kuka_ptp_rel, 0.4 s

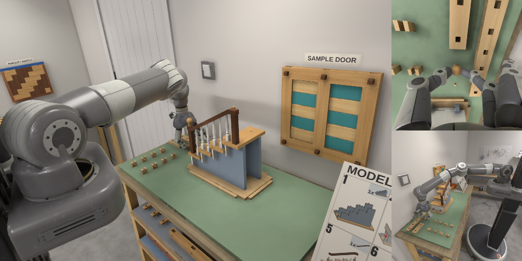R joints -25 86 51 47 141 -76 -105, 604 513 54, 5 1 -100, 98 19 5, 18, tips 0 -22 175, 30 107 171, 0 19 177, -30 111 167. Torso joints 881. Base. Camera 93 -557 647, 43 81 -41, 86 -50 -11

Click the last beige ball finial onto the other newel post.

PTP_REL {A1 3.38, A2 -4.36, A3 1.35, A4 6.24, A5 0.83, A6 -0.35, A7 1.03}
GRIP(3.4)
SET_index({index_x 0.0, index_y -5.7, index_z 3.6})
SET_ring({ring_x 0.0, ring_y -9.8, ring_z 5.6})
